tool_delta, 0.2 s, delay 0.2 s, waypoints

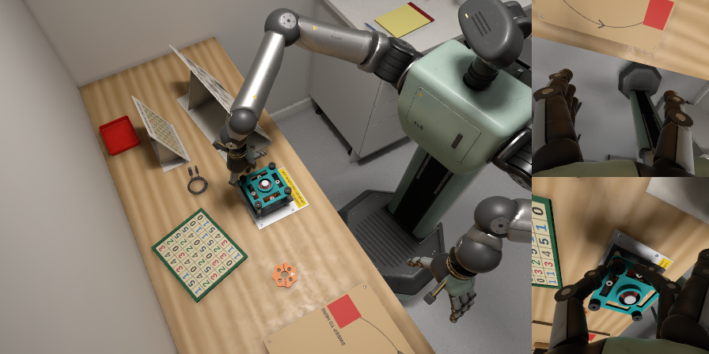R -114 1096 664, 3 100 5, 50 -5 87, 36, tips 0 -28 145, 23 103 129, 0 26 147, -23 103 129. L 367 945 256, 0 100 0, -60 0 80, 126, tips 0 76 145, 23 -74 147, 0 -74 147, -23 -74 147. Base. Camera 1222, -3 86 51, 100 4 0

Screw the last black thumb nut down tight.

R502499502500506390501t500500500i500500500m500501500r500501499 L500500500501500500500 B500499500
